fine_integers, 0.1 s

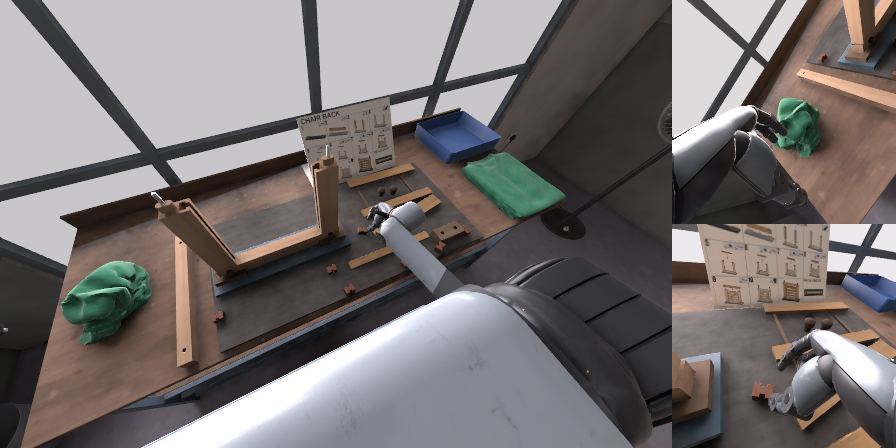R 496 -338 72, 19 38 -91, 78 -62 -10, 20, tips 17 21 123, 26 72 124, 6 43 75, -13 40 66. L 410 557 283, -14 18 -97, -94 28 19, 80, tips 17 1 123, 28 -94 125, 6 -95 125, -17 -95 121. Base. Head -24 55. Camera 116 -29 742, 52 -23 -82, -41 -91 0
49610,-33833,7169,-25604,-12021,-4876,1971,1675,2144,12325,2581,7194,12449,560,4336,7521,-1313,4045,6643,41000,55721,28315,18499,-25080,-3629,7958,1690,135,12347,2792,-9445,12505,560,-9500,12459,-1690,-9502,12120,0,0,0,-4177,9598

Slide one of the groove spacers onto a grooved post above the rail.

49607,-33525,5931,-25613,-11941,-4834,1938,1680,2123,12327,2553,7200,12446,560,4338,7532,-1315,3969,6646,40976,55724,28310,18499,-25080,-3629,8014,1697,137,12344,2801,-9442,12504,560,-9486,12455,-1692,-9518,12119,-1,-1,-1,-4173,9596
